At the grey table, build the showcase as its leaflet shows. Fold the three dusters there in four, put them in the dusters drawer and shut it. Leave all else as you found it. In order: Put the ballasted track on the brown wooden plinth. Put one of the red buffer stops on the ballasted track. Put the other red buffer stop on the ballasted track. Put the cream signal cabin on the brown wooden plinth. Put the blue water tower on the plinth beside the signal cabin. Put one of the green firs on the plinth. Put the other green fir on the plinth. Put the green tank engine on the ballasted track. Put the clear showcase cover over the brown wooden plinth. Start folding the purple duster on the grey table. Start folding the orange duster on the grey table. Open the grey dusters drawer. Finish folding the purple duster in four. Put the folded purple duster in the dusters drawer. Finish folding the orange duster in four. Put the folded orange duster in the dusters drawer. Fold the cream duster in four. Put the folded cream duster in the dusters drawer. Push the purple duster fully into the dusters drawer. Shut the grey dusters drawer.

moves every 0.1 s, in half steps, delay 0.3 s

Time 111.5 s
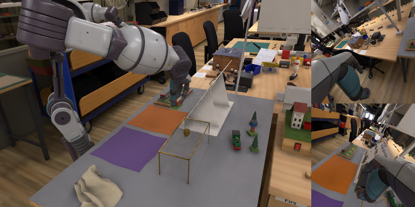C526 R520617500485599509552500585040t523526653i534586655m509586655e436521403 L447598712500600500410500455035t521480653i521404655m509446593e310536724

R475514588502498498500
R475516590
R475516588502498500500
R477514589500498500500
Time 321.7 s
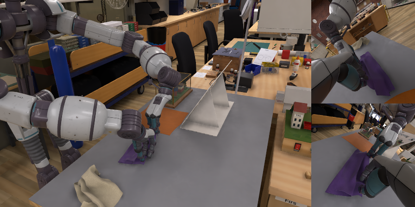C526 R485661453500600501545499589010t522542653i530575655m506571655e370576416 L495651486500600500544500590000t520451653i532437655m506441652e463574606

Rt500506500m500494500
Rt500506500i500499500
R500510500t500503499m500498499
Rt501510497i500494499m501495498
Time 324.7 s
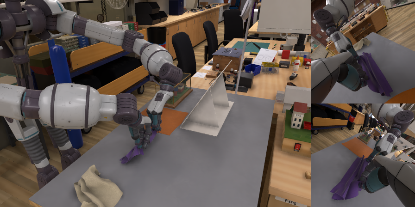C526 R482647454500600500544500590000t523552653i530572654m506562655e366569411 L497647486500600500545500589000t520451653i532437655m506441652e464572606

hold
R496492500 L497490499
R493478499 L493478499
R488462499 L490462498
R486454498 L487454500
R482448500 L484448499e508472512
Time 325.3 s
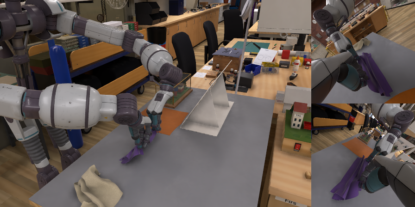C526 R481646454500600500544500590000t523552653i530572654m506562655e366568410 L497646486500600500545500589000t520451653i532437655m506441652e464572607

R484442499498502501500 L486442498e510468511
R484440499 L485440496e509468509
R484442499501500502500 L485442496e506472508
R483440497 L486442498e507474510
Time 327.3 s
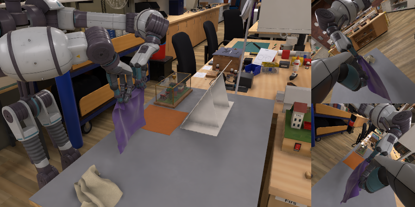C526 R467594454500600500545500589000t523552653i530572654m506562655e352544398 L483595486500600500545500589000t520451653i532437655m506441652e469548615

R498500501
hold
R498500501
hold
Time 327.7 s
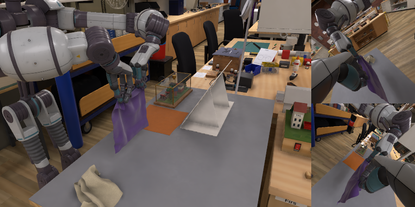C526 R467594454500600500545500589000t523552653i530572654m506562655e352544398 L483594486500600500545500589000t520451653i532437655m506441652e469548615

hold
hold
hold
hold
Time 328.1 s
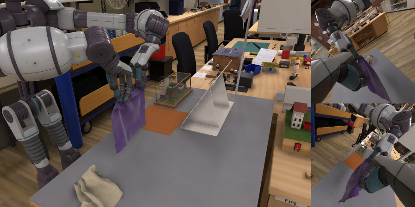C526 R467594454500600500545500589000t523552653i530572654m506562655e352544398 L483594486500600500545500589000t520451653i532437655m506441652e469548615

hold
hold
hold
hold
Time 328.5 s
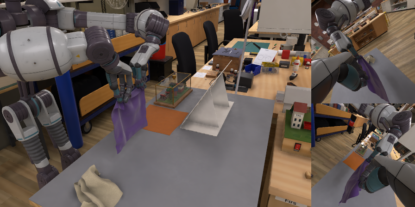C526 R467594454500600500545500589000t523552653i530572654m506562655e352544398 L483594486500600500545500589000t520451653i532437655m506441652e469548615

hold
hold
hold
hold
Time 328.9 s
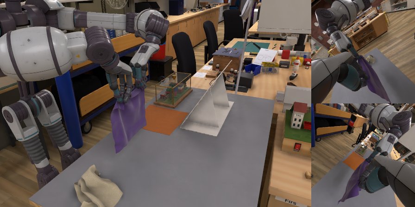C526 R467594454500600500545500589000t523552653i530572654m506562655e352544398 L483594486500600500545500589000t520451653i532437655m506441652e469548615

hold
hold
hold
hold
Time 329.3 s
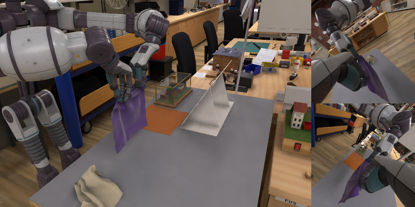C526 R467594454500600500545500589000t523552653i530572654m506562655e352544398 L483594486500600500545500589000t520451653i532437655m506441652e469548615

hold
R511504495 L511504495
R522506490 L522508490
R536512483 L536512483e500500473
R547514478 L544514477e502498466
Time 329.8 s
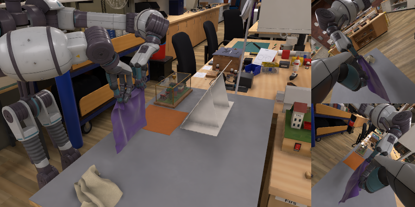C526 R468594453500600500545500589000t523552653i530572654m506562655e352544398 L484595486500600500545500589000t520451653i532437655m506441652e469548615

R553516472 L553514472
R555518471 L555520471
R555518471e545504525 L557518471
R558516472e546500527 L555514471
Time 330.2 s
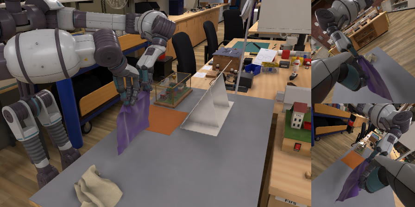C526 R476596449499600500545500589000t523552653i530572654m506562655e359546402 L492597482499600500545500589000t520451653i532437655m506441652e469549608

R556518473e548502530 L555516471
R556520473 L555520471
R553516472 L551518473
R548516475 L546516476
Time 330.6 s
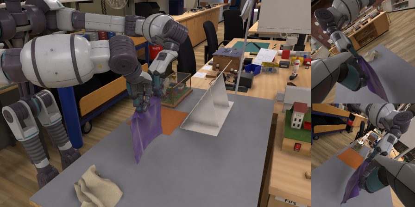C526 R487600444499600501545500589000t523552653i530572654m506562655e369547407 L504601476499600500545500589000t520451653i532437655m506441652e469550596

R538516482 L538514482
R527510487 L529508486
R514504493 L516504492
hold
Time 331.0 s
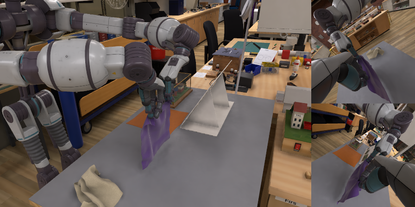C526 R497604439499600501545500589000t523552653i530572654m506562655e379549415 L513605471499600500545500589000t520451653i532437655m506441652e467551584

hold
L500498500499498498500
hold
hold
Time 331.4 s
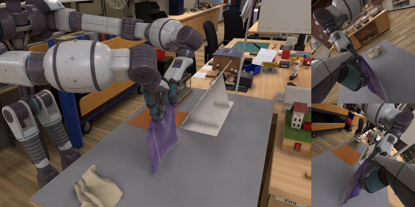C526 R499604438499600500545500589000t523552653i530572654m506562655e381549416 L515605470500600500545500589000t520451653i532437655m506441652e467551582

hold
hold
R502498499
R504498498 L500498500
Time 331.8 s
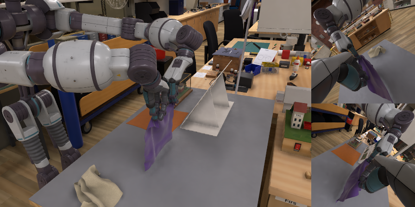C526 R499604438500600500545500589000t523552653i530572654m506562655e381549416 L516605470500600500544500590000t520451653i532437655m506441652e467551582

hold
hold
hold
hold
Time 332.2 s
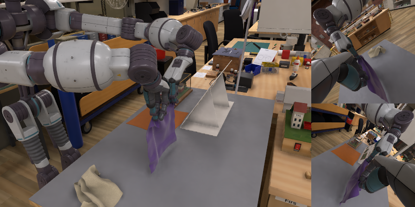C526 R499604437500600500545500589000t523552653i530572654m506562655e381549416 L516605470500600500544500590000t520451653i532437655m506441652e467551582

hold
hold
R493504503 L494502505e503494510
R484508508 L485506510
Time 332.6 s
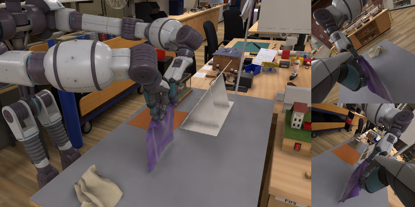C526 R499604437500600500545500589000t523552653i530572654m506562655e381549416 L516605470500600500544500590000t520451653i532437655m506441652e467551582

R475512512 L476510514500502500500
R469512515499500498500e467502473 L468516516
R464516517 L466518516
R462516518 L464518517501500502500
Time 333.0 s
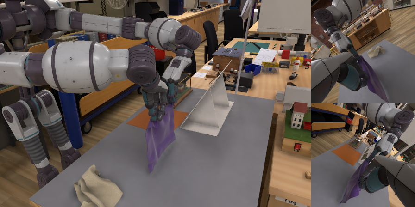C526 R497606439500600500545500589000t523552653i530572654m506562655e378550414 L513606471500600500545500589000t520451653i532437655m506441652e467551586

R460522519 L463520520
R462522518 L463524520
R462522518 L465524519e500510538
R464524517 L464524517e499508536
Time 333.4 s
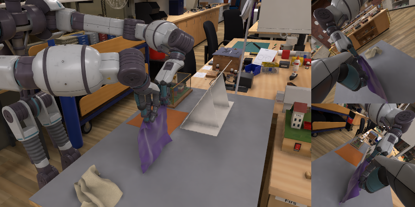C526 R489609442501600499545500589000t523552653i530572654m506562655e370551409 L505610475500600500545500589000t520451653i532437655m506441652e468555594

R464524517 L465524519
R465526519 L464526517
R464526517e471506485 L467526518
R466526516e471504485 L467526518
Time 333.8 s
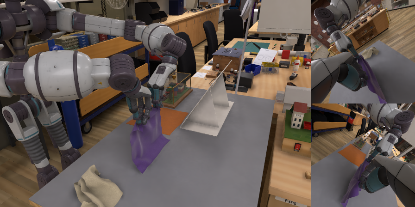C526 R481615447501600499545500589000t523552653i530572654m506562655e363554405 L497616479500600500545500589000t520451653i532437655m506441652e468557602

R466524516e472506487 L467528518
R464530517e472512489 L464530517
R466526516 L466526516
R466526516 L467524518
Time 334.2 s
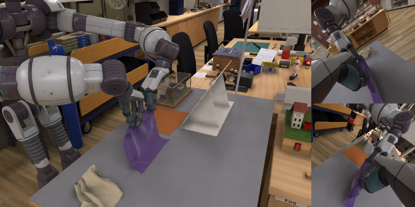C526 R474620450500600499545500589000t523552653i530572654m506562655e358555402 L490621483500600500545500589000t520451653i532437655m506441652e467560608

R465528519 L465528519
R465530519 L466530516
R466526516 L468526517e496506524
R466528516 L466528516
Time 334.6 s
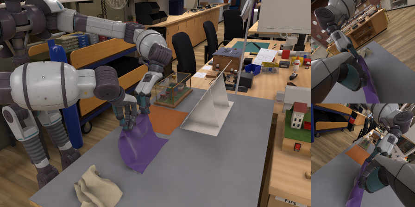C526 R467625454500600499545500589000t523552653i530572654m506562655e352558400 L483626486500600500545500589000t520451653i532437655m506441652e466563614

R466528516 L466528516
R466528516e479504492 L466530516
R468526517 L470526516
R471524514 L472524516
